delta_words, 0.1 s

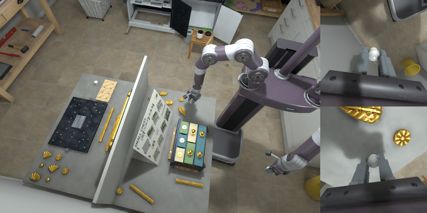R 282 1206 732, -1 100 1, -67 -1 74, 26. L 658 1052 189, 0 100 0, 80 0 60, 26. Base. Camera 1255, 2 87 49, 100 -3 0

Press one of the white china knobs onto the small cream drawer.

R left 11 up 29 near 44 ccw 1 close 25 L near 1 tipaway 0 close 24 B500500500
